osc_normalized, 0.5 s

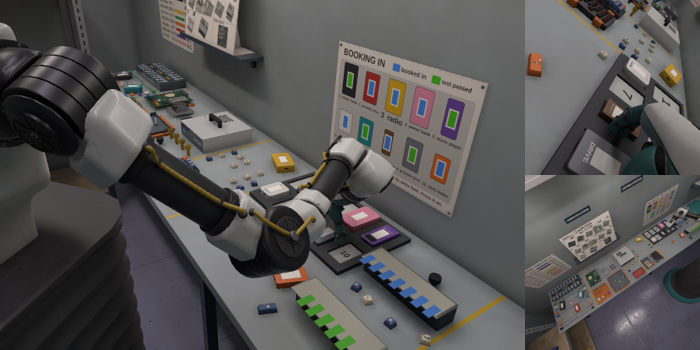R 478 -427 28, 0 -1 -100, 63 78 -1, 79, tips 15 -1 124, 24 93 126, 7 94 125, -10 40 62, -22 40 57. Base. Camera -349 -548 634, 83 28 -49, 33 -95 1

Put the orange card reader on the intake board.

[-0.056, 0.004, 0.324, 0.002, 0.001, -0.187, -0.61, 0.000, 0.000, 0.000, 0.000, 0.000, 0.000, 0.000, 0.000, 0.000, 0.003, -0.002, 0.018, -0.003, 0.001, 0.006, 0.000, 0.000, 0.000]
